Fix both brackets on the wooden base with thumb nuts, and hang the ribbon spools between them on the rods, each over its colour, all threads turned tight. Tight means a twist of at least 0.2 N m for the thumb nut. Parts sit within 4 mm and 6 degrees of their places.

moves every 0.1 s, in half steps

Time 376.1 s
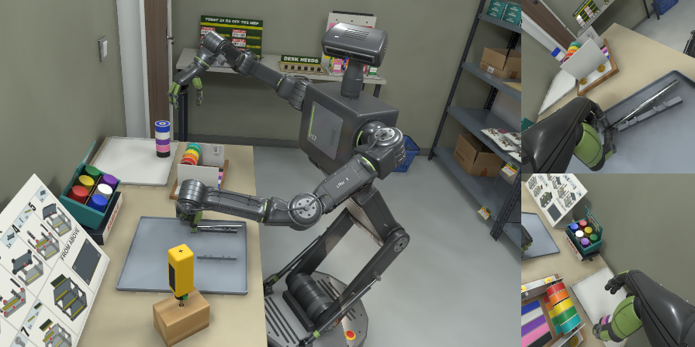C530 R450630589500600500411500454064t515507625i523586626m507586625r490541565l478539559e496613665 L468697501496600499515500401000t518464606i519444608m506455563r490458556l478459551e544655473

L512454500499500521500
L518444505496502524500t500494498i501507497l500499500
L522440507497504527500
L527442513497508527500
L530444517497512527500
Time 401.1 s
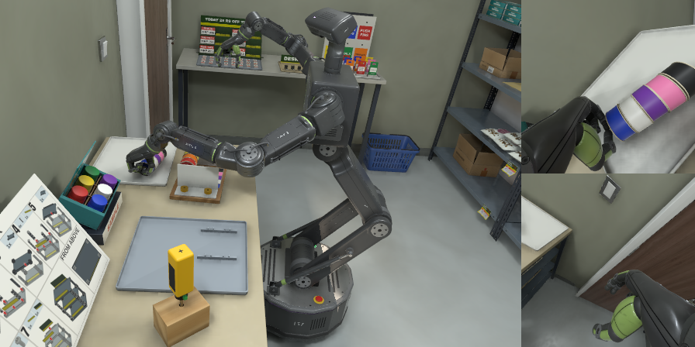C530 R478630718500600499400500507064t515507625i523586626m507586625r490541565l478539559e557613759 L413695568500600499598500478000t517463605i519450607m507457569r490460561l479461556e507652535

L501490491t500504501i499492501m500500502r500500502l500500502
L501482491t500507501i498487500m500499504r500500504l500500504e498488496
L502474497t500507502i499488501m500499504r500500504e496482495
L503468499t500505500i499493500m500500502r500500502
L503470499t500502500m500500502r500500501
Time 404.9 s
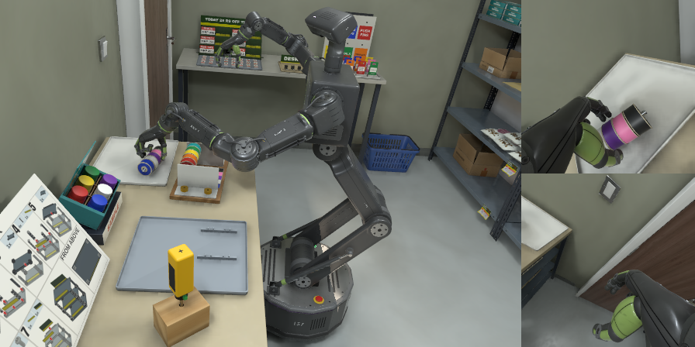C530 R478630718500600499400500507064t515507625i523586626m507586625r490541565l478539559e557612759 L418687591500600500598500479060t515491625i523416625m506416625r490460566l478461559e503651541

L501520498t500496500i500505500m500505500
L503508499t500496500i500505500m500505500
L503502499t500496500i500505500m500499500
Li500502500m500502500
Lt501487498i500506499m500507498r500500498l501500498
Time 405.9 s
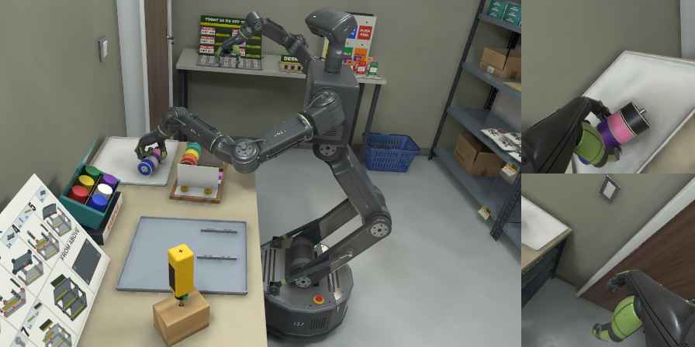C530 R477630718500600499400500507064t515507625i523586626m507586625r490541565l478539559e557612759 L418690591500600500598500480050t515485624i524421625m507421625r490460562l479461556e504653541

L503492499r500500497l500500498
L503488499l500500498
L501474498
L501458498502498501500t502475495r500499497l500499498e492476495
L501438498e488470497
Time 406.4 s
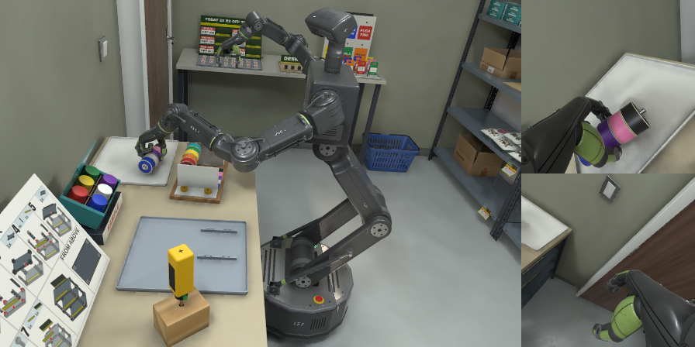C530 R477630718500600499400500507064t515507625i523586626m507586625r490541565l478539559e557613759 L418685591500600500598500480049t515486624i524421625m507421625r490460559l479461553e503650540

L504424498500496500500e487468501
L507416497500496500500
L512418496500496500500r499499499l500499499
L523424491500496500500
L535430487500494500500
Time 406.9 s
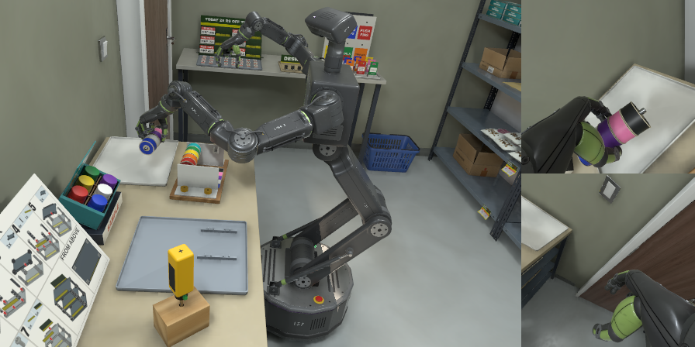C530 R477630718500600499400500507064t515507625i523586626m507586625r490541565l478539559e557613759 L421665590500600500599500484049t515486624i524421625m507421625r490459556l478459551e501642539

L550442482500494500500r500498499l500499500
L564456479500496500500
L572472477500496500500
L576484475500496500500
L576494475499496497500e533500452
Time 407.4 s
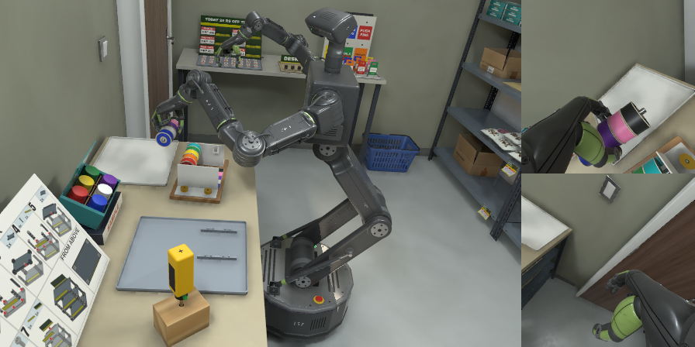C530 R478630718500600499400500507064t515507625i523586626m507586625r490541565l478539559e557613759 L437655585499600500599501488049t515486624i524421625m507421625r490457556l478458551e506641529

L576498475499496497500
L577498476501496498500
L577498476501496498500
L577498476
L576498475500498500500
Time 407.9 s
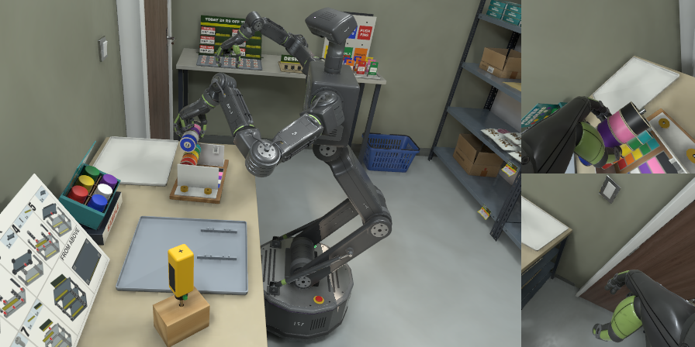C530 R478630718500600499400500507064t515507625i523586626m507586625r490541565l478539559e557613759 L458655578499600500600501492049t515486624i524421625m507421625r490457556l478458551e517641517

L576500475500496500500
L575500477
L562510481499498497500
L546522484499498497500
L527526491
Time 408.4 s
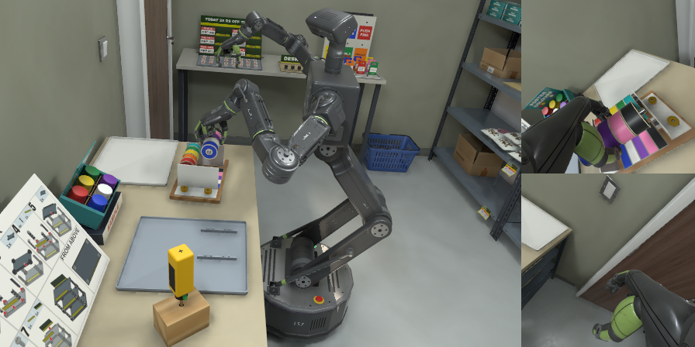C530 R478630718500600499400500507064t515507625i523586626m507586625r490541565l478539559e557613759 L475658573500600500600500495049t515486624i524421625m507421625r490457556l478458551e529640507

L509524497
L503514499
hold
hold
hold
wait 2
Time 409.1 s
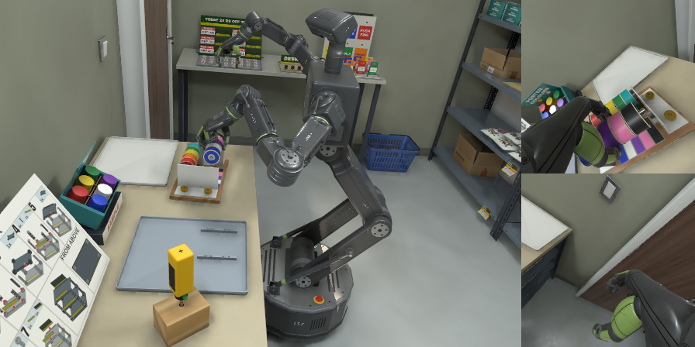C530 R478630718500600500400500507064t515507625i523586626m507586625r490541565l478539559e557613759 L476662572500600500600500495049t515486624i524421625m507421625r490457556l478458551e532640506

hold
L502498501
L501500503
L501504503499498502500
L500506504497498501500
L500506504
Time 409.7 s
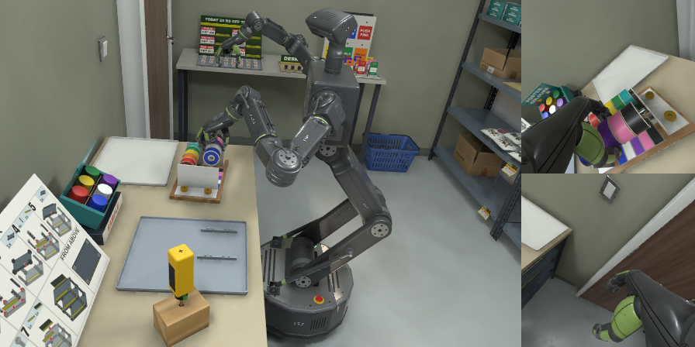C530 R478630718500600500400500507064t515507625i523586626m507586625r490541565l478539559e557613759 L476663573500600499600500495049t515486624i524421625m507421625r490457556l478458551e531641507

L500506504
L501508503497500501500
L502508501
L503508499
L503508499497500501500
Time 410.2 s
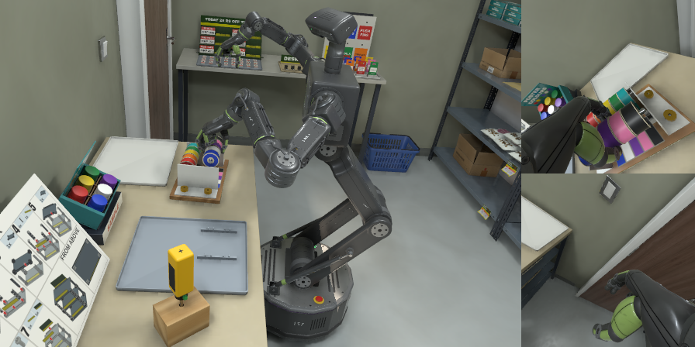C530 R477630718500600499400500507064t515507625i523586626m507586625r490541565l478539559e557613759 L475666574500600497600500495049t515486624i524421625m507421625r490457556l478458551e530643507

L503508499496500500500
L503508499494500501500
L503508499
L502508501497500501500
L502506501500500500500
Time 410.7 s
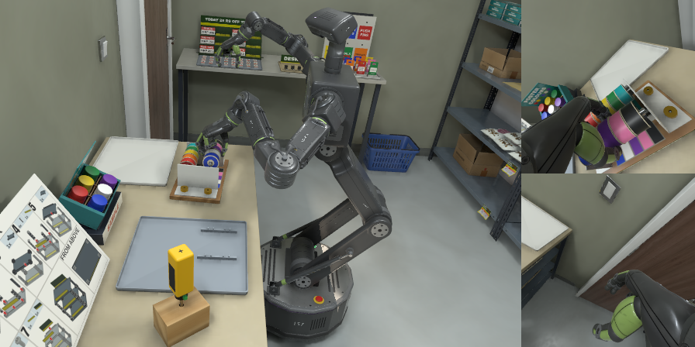C530 R478630718500600499400500507064t515507625i523586626m507586625r490541565l478539559e557613759 L475669574499600494600500495049t515486624i524421625m507421625r490457556l478458551e530644508

L501506503
L502508501503500499500
L503508499506500499500
L502508497
R503498499 L502508497504500500500
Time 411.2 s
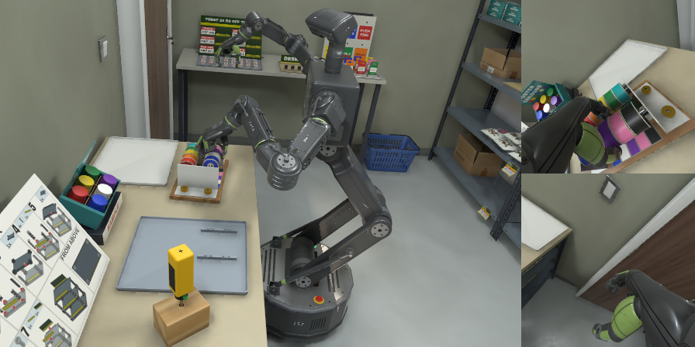C530 R478630718500600499400500507064t515507625i523586626m507586625r490541565l478539559e557613759 L476672574500600497600500495049t515486624i524421625m507421625r490457556l478458551e531645507

L502508497
L501506498
L501508498
L503508499
L503508499
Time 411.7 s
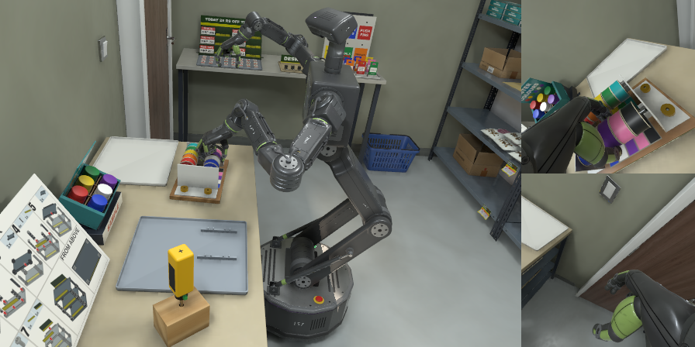C530 R477630718500600499400500507064t515507625i523586626m507586625r490541565l478539559e557613759 L476675574500600498600500495049t515486624i524421625m507421625r490457556l478458551e533645506

L503506499
L501502498
hold
hold
hold
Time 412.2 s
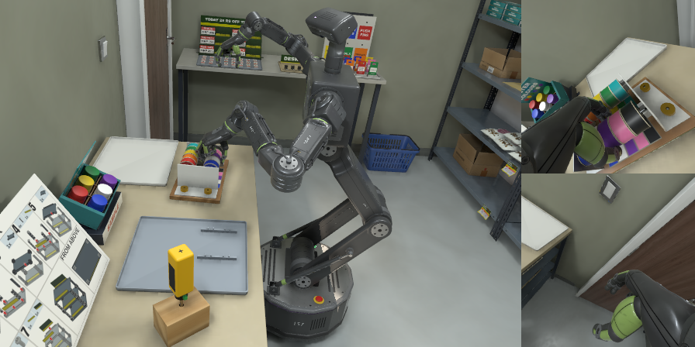C530 R477630718500600499400500507064t515507625i523586626m507586625r490541565l478539559e557613759 L475676574500600498600500495049t515486624i524421625m507421625r490457556l478458551e534646506

hold
hold
hold
hold
L503500499t501486498i500507499m499508498
Lt500499500i500501500m500501500
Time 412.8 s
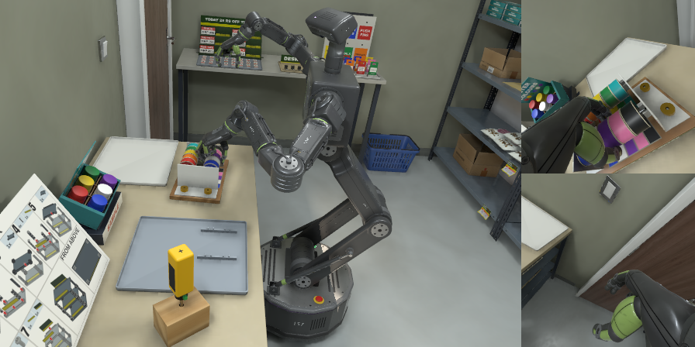C530 R477630718500600499400500507064t515507625i523586626m507586625r490541565l478539559e557613759 L475676574500600498600500495050t515486624i524421625m507421625r490457556l478458551e534646506

L503498499t500502500i500498500m500498500
Lt500504500i500496500m500496500
Lt500506500i500493500m500493500r500501502l500501501
Lm500493500r500502504l501502503
Lt500503500i500497500m500493500r500501503l501502506
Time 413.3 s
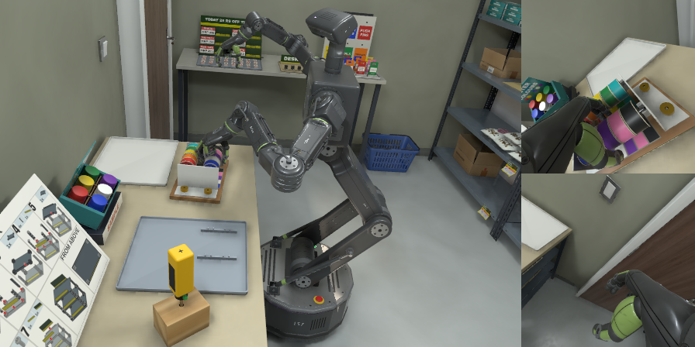C530 R478630718500600499400500507064t515507625i523586626m507586625r490541565l478539559e557613759 L476676574500600498600500495062t515493624i524414625m507417625r490459558l478460553e534646506

Lm500493499r500501506l500501504
Lt500499500l500500502
Lm500493500r500500504l500500502
L498490499r500500502
L498470499r500500502
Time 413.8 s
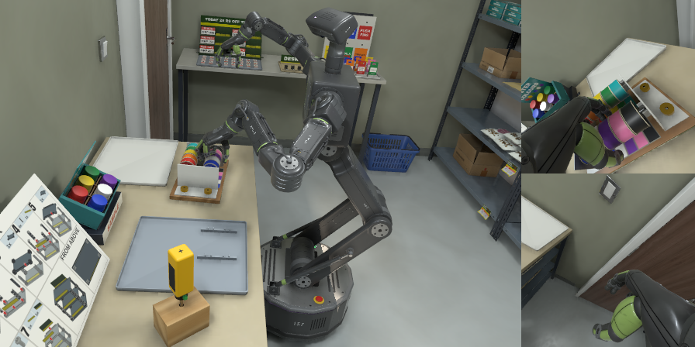C530 R478630718500600499400500507064t515507625i523586626m507586625r490541565l478539559e557613759 L476674574500600498600500496064t515492624i524414625m507413625r490459564l478460558e534645506

L496446495m499494500l500500502e487474499
L493426486m499500500r500500502e488468497
L489414474503502499500m500503500r500501501l501500501
L484412461m500504500l501501501
L480414454502502501500
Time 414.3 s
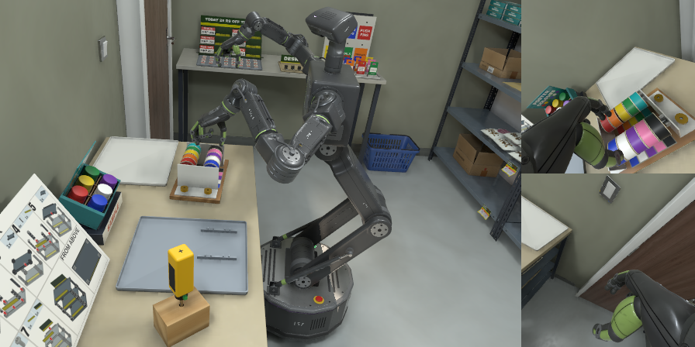C530 R478630718500600499400500507064t515507625i523586626m507586625r490541565l478539559e557612759 L472654567500600499600500494064t515492624i524414625m506413625r490460566l479461560e532638505

L478414450502502501500m500502500
L478418453
L481424456501502498500
L483434463
L488448471502502501500
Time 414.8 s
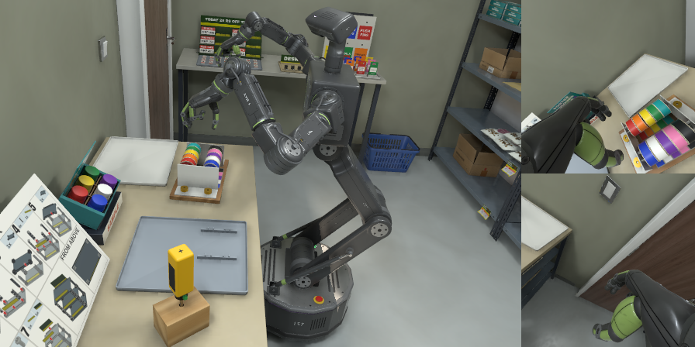C530 R477630718500600500400500507064t515507625i523586626m507586625r490541565l478539559e557612759 L466634556501600500600499493063t515492624i524414625m506414625r490460566l479461560e529631505

L493464481
L499482490
hold
hold
hold
hold
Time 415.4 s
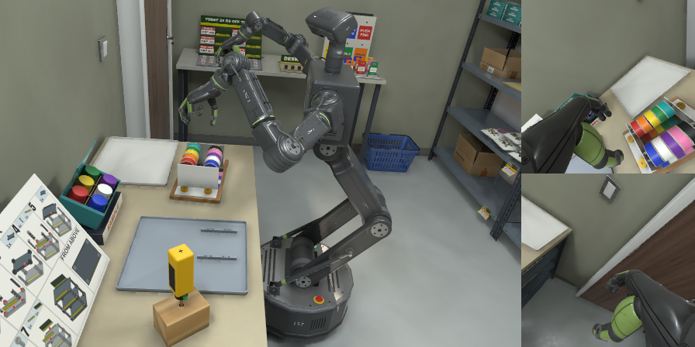C530 R478630718500600500400500507064t515507625i523586626m507586625r490541565l478539559e557612759 L465631554500600500600500492063t515492624i524414625m506414625r490460566l479461560e529629506

L497498515
L493504533
L489530555500498500500
L486558570
L484570576498498499500
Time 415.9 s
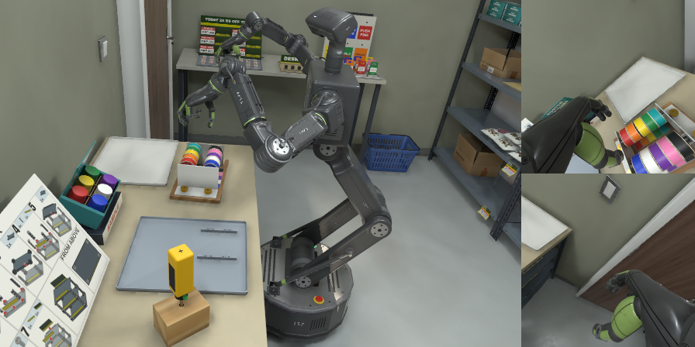C530 R477630718500600500400500507064t515507625i523586626m507586625r490541565l478539559e557612759 L462640567500600500600500493063t515492624i524414625m506414625r490460566l479461560e522633510

L484572576
L484572576
L484572573501498503500
L486564565
L489556555500498500500e478522531
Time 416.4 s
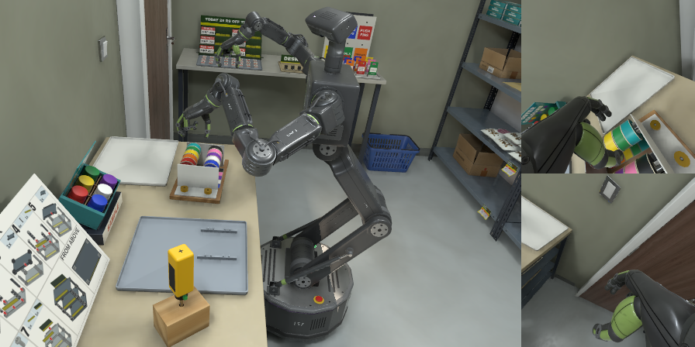C530 R477630718500600499400500507064t515507625i523586626m507586625r490541565l478539559e557612759 L458659586500600500600500495063t515492624i524414625m506414625r490460566l479461560e513643521

L493546533e489516517
L499536513e500518507
L501520503
hold
hold
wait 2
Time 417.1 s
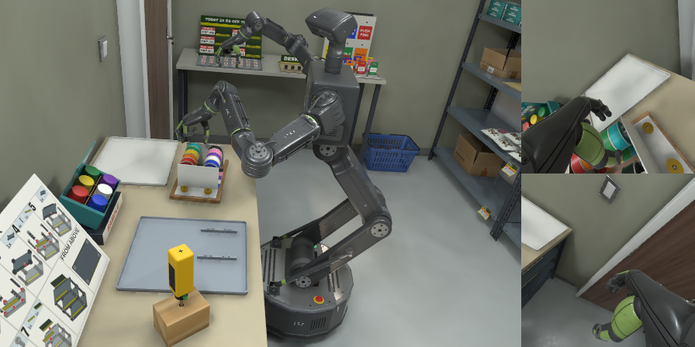C530 R478630718500600499400500507064t515507625i523586626m507586625r490541565l478539559e557613759 L457666589500600500600500495063t515492624i524414625m506414625r490460566l479461560e512646524

L502508497
L502518497
L502526497
L502530497
L502530497
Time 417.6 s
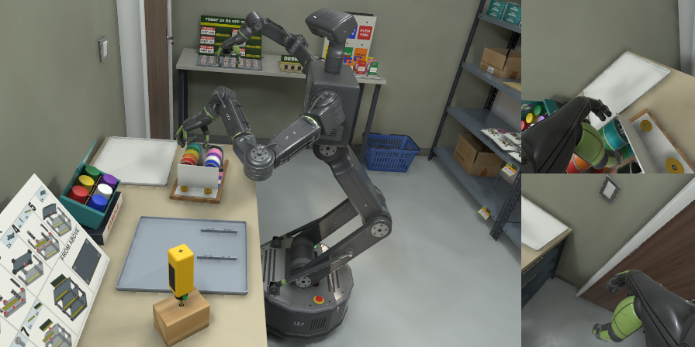C530 R478630718500600499400500507064t515507625i523586626m507586625r490541565l478539559e557613759 L457671589500600500600500495063t515492624i524414625m506414625r490460566l479461560e514649523

L501524498
L501518498
L501512498
L503506499
hold
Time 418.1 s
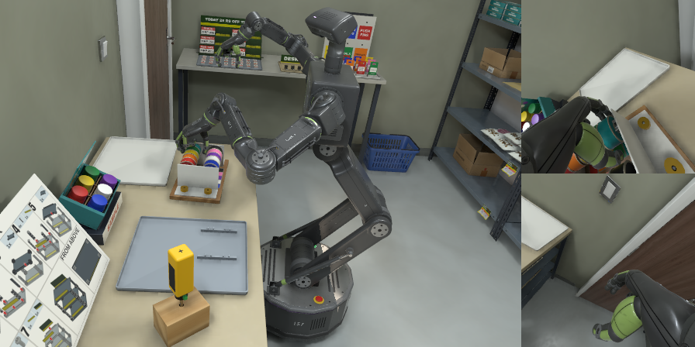C530 R478630718500600499400500507064t515507625i523586626m507586625r490541565l478539559e557613759 L457676589500600500600500495063t515492624i524414625m506414625r490460566l479461560e515651523

hold
hold
Lt500495500i500506500m500505500
hold
Lt500495500m500505500
Lt500496500i500505500m500505500
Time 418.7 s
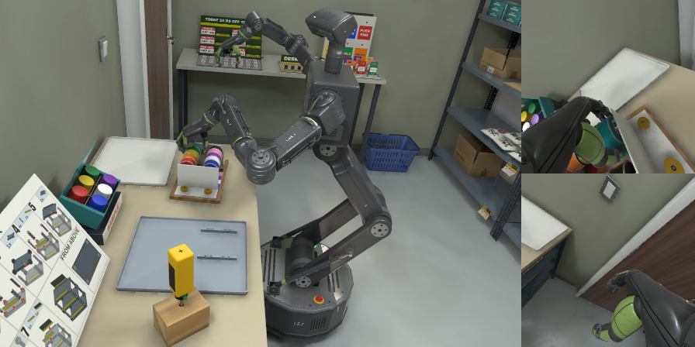C530 R478630718500600499400500507064t515507625i523586626m507586625r490541565l478539559e557613759 L457676589500600500600500495053t515487624i524420625m506419625r490460566l479461560e515651523

L501498498t500496500i500505500m500505500
Lt500501500i500501500m501500500
Lt500496500i499501500m500501500l500500499
L502498497t500491499i499503500m500503499r500499498l500500498
Lt501487499i499505500m500505499r500500497l501500497
L500498496t501489499r500500497
L500498496t501488499i500507499m500507499r500500497l501499497
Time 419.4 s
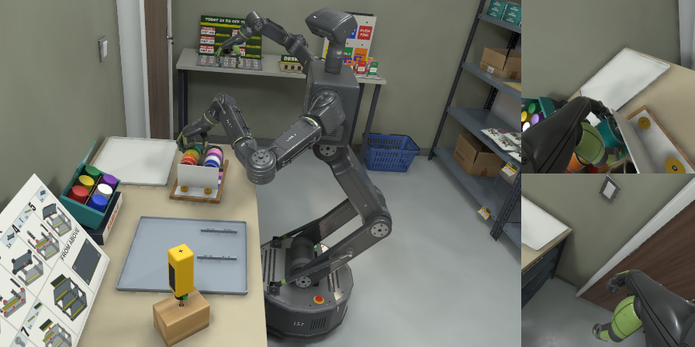C530 R478630718500600499400500507064t515507625i523586626m507586625r490541565l478539559e557613759 L456676589500600500600500495050t515485624i524421626m506420625r490460563l479461557e516651522

Lr500500497
Lr500500497l500500498
Lr500500497l500500498
hold
Lr500499497l500499498
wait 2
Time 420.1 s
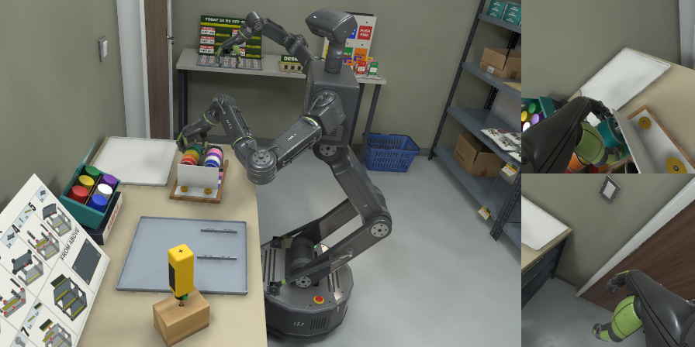C530 R478630718500600499400500507064t515507625i523586626m507586625r490541565l478539559e557613759 L456676588500600500600500495050t515486625i524422625m506421625r490459558l479460553e516650522

Lt500494500i500503500m500503500
Lt500499500i500501500m500501500r500501501l500500501
Lt500502500i500498500m500498500
Lt500504500i500496500m500496500
Lt500506500i500493500m500493500r500500502l500500502
Lr500500503
Lt500502500r500501503
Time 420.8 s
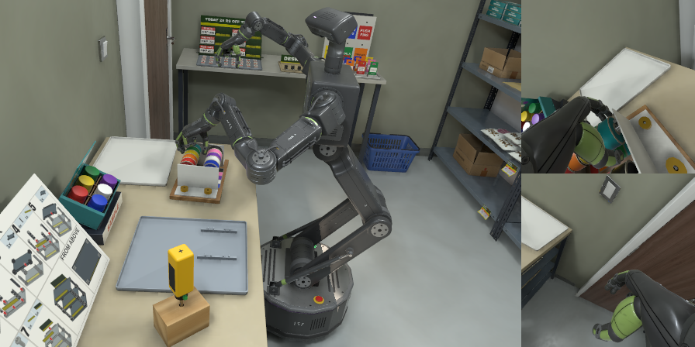C530 R478630718500600499400500507064t515507625i523586626m507586625r490541565l478539559e557613759 L456676588500600500600500495063t515493625i524414625m507414626r491460561l478460555e516650522

Lm500499500r500500502l500500502
Lr500500502
Lr500500502
L504486498r500500502l500500502
L502464497r500500502
L505440489r499499503l501501503
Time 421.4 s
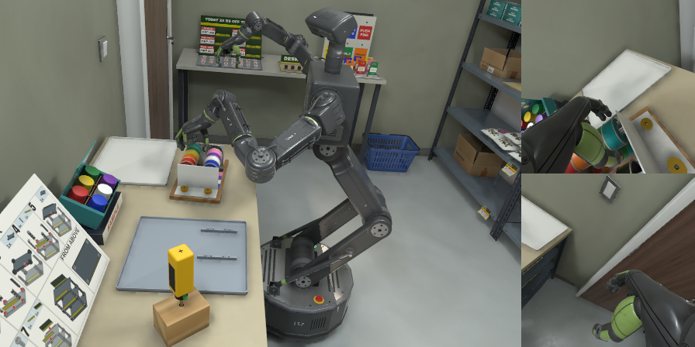C530 R478630718500600499400500507064t515507625i523586626m507586625r490541565l478539559e557613759 L456671588500600500600500495063t515492625i524414625m507414626r491460564l478460558e515649522

L509422475502502501500
L514414457
L516416442
L519418434500502500500
L518420431
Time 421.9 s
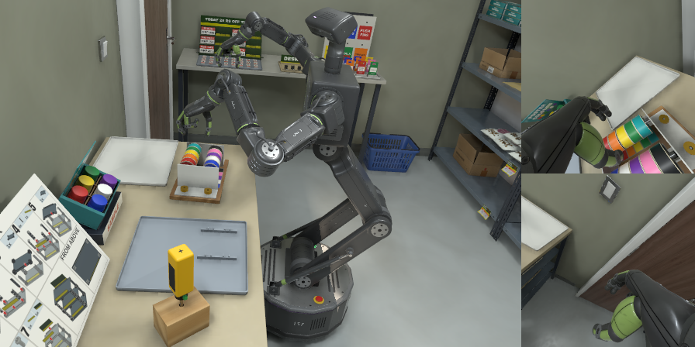C530 R478630718500600499400500507064t515507625i523586626m507586625r490541565l478539559e557613759 L460649574499600500600501494063t515492625i524414625m507414626r490460566l479461560e518639516

L518422431e530456465
L520422432
L519424434500502500500
L517430440
L515452450
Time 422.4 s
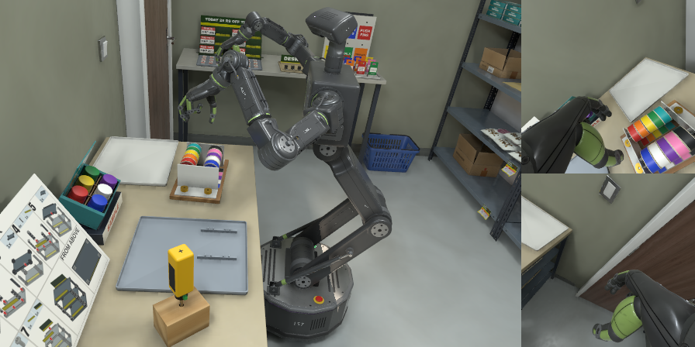C530 R478630718500600499400500507064t515507625i523586626m507586625r490541565l478539559e557613759 L464630557499600500600501493063t515492625i524414625m507414626r490460566l479461560e525629508

L510490466
L505510482
L503508492
L503500499
hold
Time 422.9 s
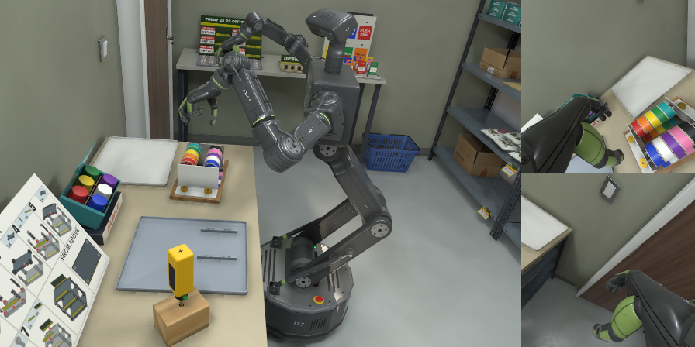C530 R477630718500600500400500507064t515507625i523586626m507586625r490541565l478539559e557613759 L465631554500600500600500493063t515492625i524414625m507414626r490460566l479461560e529629505

hold
hold
hold
hold
hold
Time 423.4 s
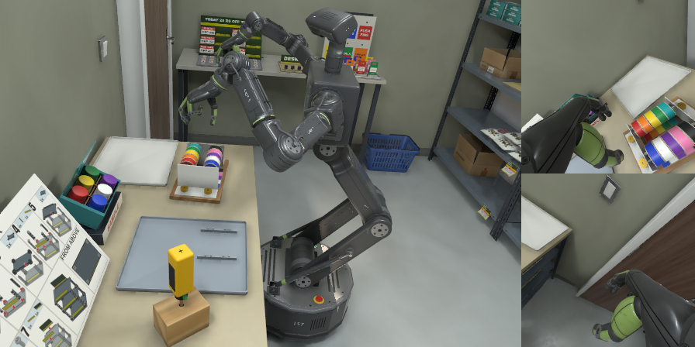C530 R478630718500600500400500507064t515507625i523586626m507586625r490541565l478539559e557613759 L465631554500600500600500493063t515492625i524414625m507414626r490460566l479461560e529629506

hold
hold
hold
hold
hold
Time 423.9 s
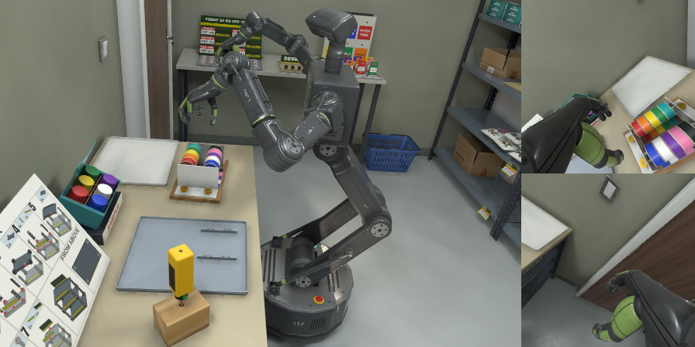C530 R478630718500600500400500507064t515507625i523586626m507586625r490541565l478539559e557613759 L465631554500600500600500493063t515492625i524414625m507414626r490460566l479461560e529629506

done
